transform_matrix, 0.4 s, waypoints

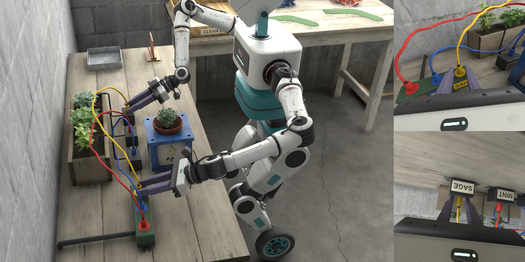R 623 24 66, 90 12 -42, -14 99 0, 35. L 629 519 69, 88 -25 -39, -27 -96 0, 35. Base. Camera 690 1606 1084, -18 -79 -59, -98 21 1
right matrix: -0.415 -0.135 0.900 0.623 -0.054 0.991 0.124 0.024 -0.908 0.003 -0.419 0.066; gripper: 0.035
left matrix: 0.377 -0.274 0.885 0.629 -0.106 -0.962 -0.253 0.519 0.920 0.002 -0.392 0.069; gripper: 0.035
base: 0.000 0.000 0.000

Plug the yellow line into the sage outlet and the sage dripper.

right matrix: -0.415 -0.135 0.900 0.580 -0.054 0.991 0.124 0.012 -0.908 0.003 -0.419 0.089
left matrix: 0.377 -0.274 0.885 0.588 -0.106 -0.962 -0.253 0.536 0.920 0.002 -0.392 0.090
